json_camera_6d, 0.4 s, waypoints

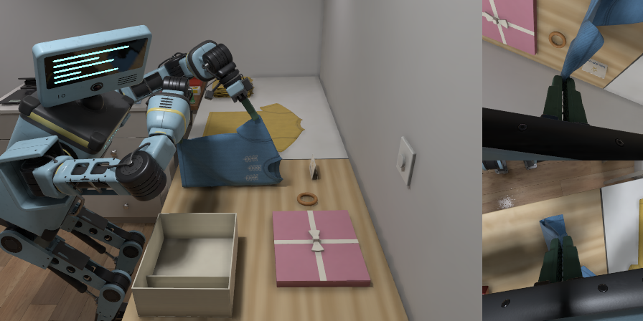R -202 -72 1317, -7 65 76, 1 -76 65, 4. L 42 -141 1264, 55 81 23, 5 -30 95, 4. Base. Camera 1581, -4 -87 -50
{"right": {"position": [-0.202, -0.072, 1.317], "rotation": [-0.998, -0.052, -0.043, 0.012, -0.762, 0.647], "gripper": 0.004}, "left": {"position": [0.042, -0.141, 1.264], "rotation": [-0.836, 0.508, 0.207, 0.053, -0.302, 0.952], "gripper": 0.004}, "base": [0.000, 0.000, 0.000]}

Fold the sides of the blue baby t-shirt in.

{"right": {"position": [-0.203, -0.032, 1.306], "rotation": [-0.998, -0.053, -0.044, 0.012, -0.759, 0.652], "gripper": 0.004}, "left": {"position": [0.042, -0.100, 1.254], "rotation": [-0.831, 0.512, 0.220, 0.048, -0.328, 0.943], "gripper": 0.004}, "base": [0.000, 0.000, 0.000]}
